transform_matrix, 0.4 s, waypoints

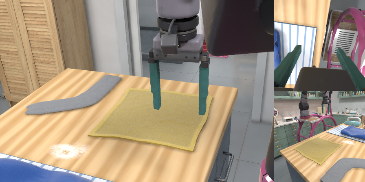R 242 382 259, 0 0 -100, 5 -100 0, 77. Camera -299 209 587, 80 39 -46, 40 -91 -7
matrix: 0.999 0.052 -0.002 0.242 0.052 -0.999 0.000 0.382 -0.002 0.000 -1.000 0.259; gripper: 0.077

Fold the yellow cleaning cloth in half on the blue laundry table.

matrix: 0.971 0.239 -0.005 0.326 0.239 -0.971 -0.001 0.390 -0.005 0.000 -1.000 0.258; gripper: 0.071
